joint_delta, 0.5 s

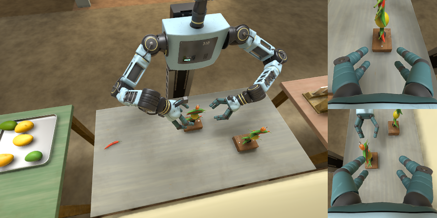R joints 47 43 -21 108 98 -99 53, 452 -144 1125, 2 67 -74, 100 -3 0, 70, tips 19 -43 131, 19 43 131, -19 42 131, -19 -42 131. L joints 39 61 -55 122 101 -55 41, 380 68 975, -2 -77 -64, -100 2 0, 60, tips 18 38 131, 19 -38 131, -19 -38 131, -19 38 131. Torso joints 733. Base. Camera 746 -299 1719, -51 10 -86, 19 98 0

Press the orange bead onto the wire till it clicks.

done
